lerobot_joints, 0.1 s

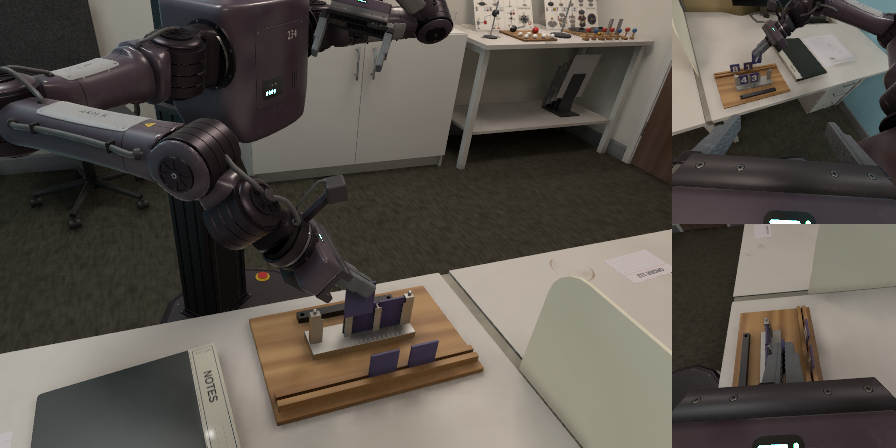R joints 80 91 -79 103 -49 27 -116, 524 -363 152, 50 56 -66, 75 -66 0, 3. L joints 91 44 -37 141 -74 19 -44, 299 -23 354, 19 -77 -61, -93 -34 13, 110. Torso joints 580. Base. Camera 722 -832 575, -39 74 -54, 87 49 6
{"right_j1.pos": 80.4, "right_j2.pos": 91.0, "right_j3.pos": -79.2, "right_j4.pos": 102.5, "right_j5.pos": -48.6, "right_j6.pos": 27.1, "right_j7.pos": -116.4, "right_grip.pos": 3, "left_j1.pos": 91.1, "left_j2.pos": 44.2, "left_j3.pos": -36.7, "left_j4.pos": 141.1, "left_j5.pos": -74.1, "left_j6.pos": 18.9, "left_j7.pos": -44.5, "left_grip.pos": 100, "t1.pos": 579.5, "forward.pos": 0.0, "left.pos": 0.0, "turn_left.pos": 0.0}

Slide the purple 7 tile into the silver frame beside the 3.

{"right_j1.pos": 79.3, "right_j2.pos": 97.1, "right_j3.pos": -79.4, "right_j4.pos": 108.6, "right_j5.pos": -47.0, "right_j6.pos": 27.9, "right_j7.pos": -115.8, "right_grip.pos": 0, "left_j1.pos": 91.0, "left_j2.pos": 44.3, "left_j3.pos": -36.7, "left_j4.pos": 141.1, "left_j5.pos": -74.1, "left_j6.pos": 18.9, "left_j7.pos": -44.6, "left_grip.pos": 100, "t1.pos": 579.5, "forward.pos": 0.0, "left.pos": 0.0, "turn_left.pos": 0.0}
